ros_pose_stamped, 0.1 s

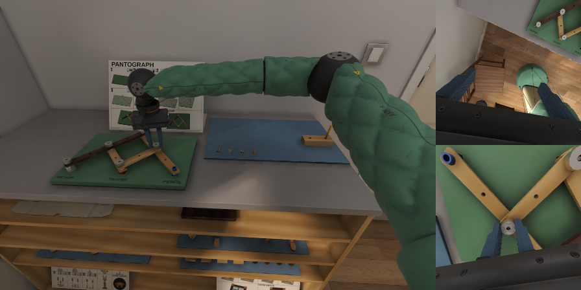R 755 142 68, 0 0 -100, -8 100 0, 23. L 548 542 485, 0 0 -100, 0 -100 0, 110. Base. Head -6 34. Camera 149 -4 466, 82 -10 -57, -11 -99 1
right_pose: {position: {x: 0.7552, y: 0.1419, z: 0.0676}, orientation: {x: 0.039, y: -0.999, z: 0.000, w: 0.001}}
right_gripper: {position: 0.0233}
left_pose: {position: {x: 0.5481, y: 0.5424, z: 0.4851}, orientation: {x: 1.000, y: 0.000, z: -0.001, w: 0.000}}
left_gripper: {position: 0.1100}
base: {forward: 0.0000, left: 0.0000, turn_left: 0.000}
head: {pan: -0.112, tilt: 0.594}

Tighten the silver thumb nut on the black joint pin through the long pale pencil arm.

right_pose: {position: {x: 0.7552, y: 0.1420, z: 0.0671}, orientation: {x: -0.198, y: -0.980, z: 0.000, w: -0.001}}
right_gripper: {position: 0.0000}
left_pose: {position: {x: 0.5479, y: 0.5426, z: 0.4851}, orientation: {x: 1.000, y: 0.000, z: -0.001, w: 0.001}}
